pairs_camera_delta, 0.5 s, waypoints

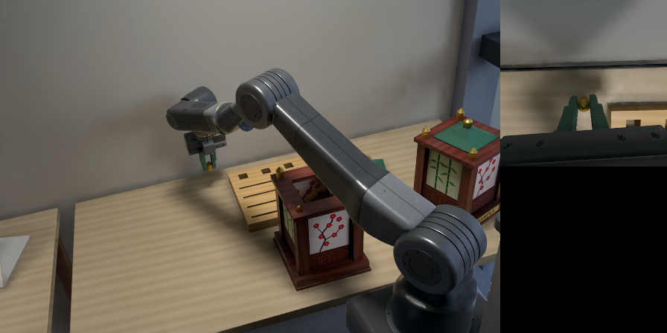R -122 -7 1525, 5 72 69, 95 -26 20, 17. Camera 899, -10 -82 -56

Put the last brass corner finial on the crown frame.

position x=+47 y=+16 z=-182 rotation rx=+0.0 ry=+1.0 rz=+0.4 grip=-16
